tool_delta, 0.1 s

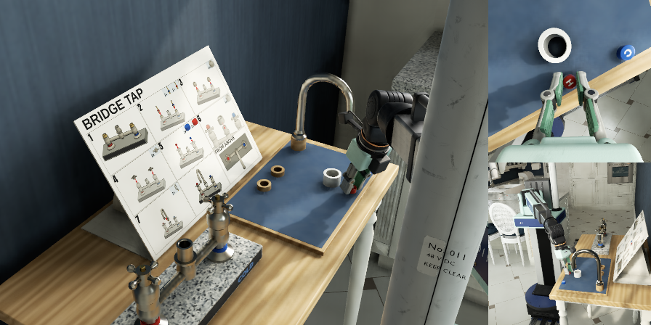R 240 690 957, -15 95 27, 86 0 50, 20. Camera 724, 0 55 83, 100 0 0

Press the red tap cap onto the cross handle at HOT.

R510495465500500499480
